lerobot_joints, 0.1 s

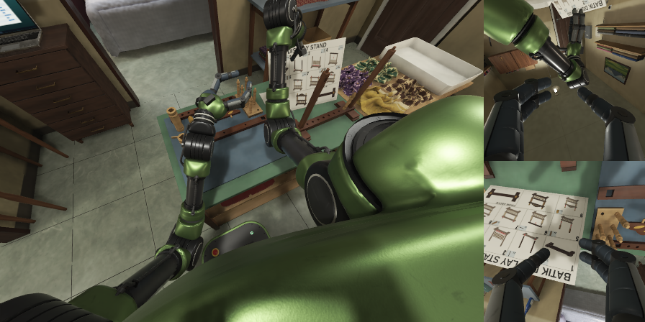R joints 18 48 100 -45 -104 -135, 636 -500 278, 26 -21 -94, -3 97 -23, 44, tips 0 -31 145, 12 30 147, -12 30 147. L joints -41 13 123 -14 -26 -83, 493 -221 362, 24 -94 23, 91 30 27, 39, tips 0 29 145, 12 -28 146, -12 -27 146. Torso joints 485. Base. Head -26 61. Camera 93 -30 673, 43 -21 -88, -43 -90 0
{"right_j1.pos": 18.1, "right_j2.pos": 48.1, "right_j3.pos": 99.7, "right_j4.pos": -44.7, "right_j5.pos": -104.0, "right_j6.pos": -135.3, "right_grip.pos": 35, "right_thumb_x.pos": 0.0, "right_thumb_y.pos": -31.0, "right_thumb_z.pos": 145.1, "right_index_x.pos": 11.5, "right_index_y.pos": 30.1, "right_index_z.pos": 147.0, "right_middle_x.pos": -11.5, "right_middle_y.pos": 30.2, "right_middle_z.pos": 146.8, "left_j1.pos": -40.9, "left_j2.pos": 13.0, "left_j3.pos": 123.5, "left_j4.pos": -14.1, "left_j5.pos": -26.4, "left_j6.pos": -83.1, "left_grip.pos": 31, "left_thumb_x.pos": 0.0, "left_thumb_y.pos": 29.0, "left_thumb_z.pos": 145.1, "left_index_x.pos": 11.5, "left_index_y.pos": -27.9, "left_index_z.pos": 146.4, "left_middle_x.pos": -11.5, "left_middle_y.pos": -27.3, "left_middle_z.pos": 146.2, "t1.pos": 485.1, "forward.pos": 0.0, "left.pos": 0.0, "turn_left.pos": 0.0, "pan.pos": -25.7, "tilt.pos": 61.1}

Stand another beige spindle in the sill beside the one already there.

{"right_j1.pos": 11.2, "right_j2.pos": 47.5, "right_j3.pos": 92.6, "right_j4.pos": -45.4, "right_j5.pos": -101.0, "right_j6.pos": -134.7, "right_grip.pos": 35, "right_thumb_x.pos": 0.0, "right_thumb_y.pos": -31.4, "right_thumb_z.pos": 145.0, "right_index_x.pos": 11.5, "right_index_y.pos": 29.8, "right_index_z.pos": 146.8, "right_middle_x.pos": -11.5, "right_middle_y.pos": 29.9, "right_middle_z.pos": 146.7, "left_j1.pos": -40.9, "left_j2.pos": 13.0, "left_j3.pos": 123.5, "left_j4.pos": -14.1, "left_j5.pos": -26.3, "left_j6.pos": -83.2, "left_grip.pos": 32, "left_thumb_x.pos": 0.0, "left_thumb_y.pos": 29.3, "left_thumb_z.pos": 145.0, "left_index_x.pos": 11.5, "left_index_y.pos": -27.5, "left_index_z.pos": 146.3, "left_middle_x.pos": -11.5, "left_middle_y.pos": -27.4, "left_middle_z.pos": 146.1, "t1.pos": 485.1, "forward.pos": 0.0, "left.pos": 0.0, "turn_left.pos": 0.0, "pan.pos": -25.6, "tilt.pos": 61.1}
